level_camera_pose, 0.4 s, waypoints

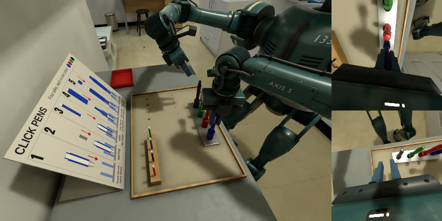R 75 325 532, 51 85 14, 25 1 -97, 20. L 149 390 327, -1 100 0, 100 1 -5, 13. Base. Camera 503, -2 72 70, 100 3 0
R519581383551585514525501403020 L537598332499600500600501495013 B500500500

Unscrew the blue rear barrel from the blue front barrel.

L537598332500600500586500552008
